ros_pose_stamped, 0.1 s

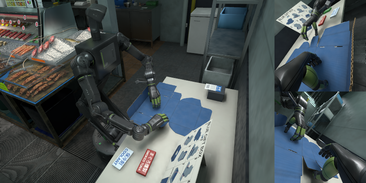R 571 -168 41, 20 59 -78, 25 74 62, 57, tips 15 11 124, 21 82 125, 4 83 125, -12 83 122, -27 85 109. L 435 5 17, 1 0 -100, -69 73 -1, 60, tips 15 -9 124, 21 -84 125, 4 -84 125, -13 -85 122, -27 -87 110. Base. Camera 849 -871 870, -42 68 -60, 88 48 -7
right_pose: {position: {x: 0.5713, y: -0.1681, z: 0.0408}, orientation: {x: 0.154, y: 0.932, z: 0.325, w: 0.052}}
right_gripper: {position: 0.0566}
right_thumb: {thumb_x: 0.0153, thumb_y: 0.0110, thumb_z: 0.1244}
right_index: {index_x: 0.0212, index_y: 0.0824, index_z: 0.1253}
right_middle: {middle_x: 0.0039, middle_y: 0.0827, middle_z: 0.1254}
right_ring: {ring_x: -0.0124, ring_y: 0.0829, ring_z: 0.1219}
right_little: {little_x: -0.0274, little_y: 0.0846, little_z: 0.1088}
left_pose: {position: {x: 0.4353, y: 0.0046, z: 0.0171}, orientation: {x: -0.369, y: 0.929, z: -0.002, w: 0.002}}
left_gripper: {position: 0.0604}
left_thumb: {thumb_x: 0.0149, thumb_y: -0.0086, thumb_z: 0.1242}
left_index: {index_x: 0.0210, index_y: -0.0838, index_z: 0.1254}
left_middle: {middle_x: 0.0040, middle_y: -0.0841, middle_z: 0.1250}
left_ring: {ring_x: -0.0128, ring_y: -0.0847, ring_z: 0.1215}
left_little: {little_x: -0.0273, little_y: -0.0871, little_z: 0.1095}
base: {forward: 0.0000, left: 0.0000, turn_left: 0.000}

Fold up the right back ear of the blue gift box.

right_pose: {position: {x: 0.5701, y: -0.1587, z: 0.0438}, orientation: {x: 0.153, y: 0.933, z: 0.323, w: 0.050}}
right_gripper: {position: 0.0547}
right_thumb: {thumb_x: 0.0153, thumb_y: 0.0130, thumb_z: 0.1244}
right_index: {index_x: 0.0211, index_y: 0.0826, index_z: 0.1253}
right_middle: {middle_x: 0.0039, middle_y: 0.0826, middle_z: 0.1253}
right_ring: {ring_x: -0.0124, ring_y: 0.0827, ring_z: 0.1219}
left_pose: {position: {x: 0.4330, y: 0.0069, z: 0.0031}, orientation: {x: -0.370, y: 0.929, z: 0.006, w: 0.000}}
left_gripper: {position: 0.0615}
left_thumb: {thumb_x: 0.0143, thumb_y: -0.0116, thumb_z: 0.1243}
left_index: {index_x: 0.0212, index_y: -0.0897, index_z: 0.1254}
left_middle: {middle_x: 0.0034, middle_y: -0.0869, middle_z: 0.1261}
left_ring: {ring_x: -0.0127, ring_y: -0.0849, ring_z: 0.1215}
left_little: {little_x: -0.0272, little_y: -0.0871, little_z: 0.1095}
